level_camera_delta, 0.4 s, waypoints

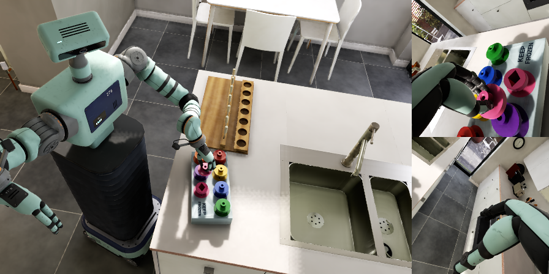R -317 657 288, 0 100 0, 89 0 -46, 81, tips 13 -10 103, 18 89 104, 3 90 105. L 72 1014 674, 0 100 1, -82 -1 58, 13, tips 12 -26 105, 20 -51 105, 6 -54 106. Base. Camera 1160, 6 77 63, 100 -8 0

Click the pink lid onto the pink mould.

R500500500 L495522442498507500487t501487496i499505498m499507497 B500500500
